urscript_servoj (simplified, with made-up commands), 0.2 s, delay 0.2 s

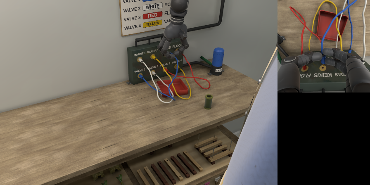R joints 94 68 -113 95 -66 -8 56, 740 -620 153, 14 -8 -99, 50 87 0, 3, tips 0 -16 158, 15 6 161, -15 15 161. Torso joints 881. Camera 99 365 650, 57 -64 -52, -76 -65 -3
servoj([1.6488, 1.1832, -1.9740, 1.6524, -1.1456, -0.1407, 0.9800])
rq_move(249)
set_thumb([0.000, -0.016, 0.158])
set_index([0.015, 0.006, 0.161])
set_middle([-0.015, 0.015, 0.161])
set_torso([0.881])

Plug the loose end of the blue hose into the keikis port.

servoj([1.6125, 1.1525, -1.9707, 1.5754, -1.1079, -0.1316, 0.9518])
rq_move(255)
set_thumb([0.000, -0.005, 0.152])
set_index([0.015, -0.004, 0.155])
set_middle([-0.015, 0.003, 0.155])
